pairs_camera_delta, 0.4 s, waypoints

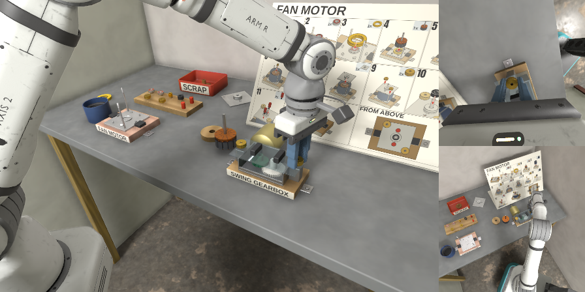R 170 29 620, 7 83 56, -77 40 -50, 24. Base. Camera 461, -8 -82 -56

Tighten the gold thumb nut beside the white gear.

position x=-1 y=-1 z=+0 rotation rx=+4.1 ry=+48.2 rz=+32.0 grip=-10
